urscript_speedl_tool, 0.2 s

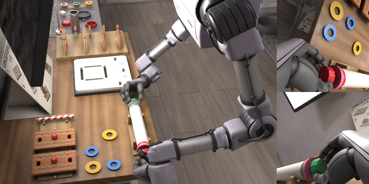R -19 1011 1248, 2 27 -96, -87 -47 -15, 30, tips 15 24 124, 23 70 125, 5 69 125, -12 43 56, -28 40 51. L 25 1011 945, 12 19 97, 57 -82 9, 31, tips 15 -25 124, 23 -71 125, 5 -70 125, -12 -43 56, -28 -40 50. Base. Camera 1926, 0 61 79, 100 0 0

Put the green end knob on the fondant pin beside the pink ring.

speedl(in_tool([0.001, 0.001, 0.007, 0.00, 0.00, 0.00]), a=5) # right
rq_move(213) # right
set_thumb([0.000, 0.000, 0.000]) # right
set_index([0.000, 0.000, 0.000]) # right
set_middle([0.000, 0.000, 0.000]) # right
set_ring([0.000, 0.000, 0.000]) # right
set_little([0.000, 0.000, 0.000]) # right
speedl(in_tool([0.005, 0.000, 0.015, 0.00, 0.00, 0.00]), a=5) # left
rq_move(214) # left
set_thumb([0.000, 0.000, 0.000]) # left
set_index([0.000, 0.000, 0.000]) # left
set_middle([0.000, 0.000, 0.000]) # left
set_ring([0.000, 0.000, 0.000]) # left
set_little([0.000, 0.000, 0.000]) # left
set_base([0.000, 0.000, 0.00])
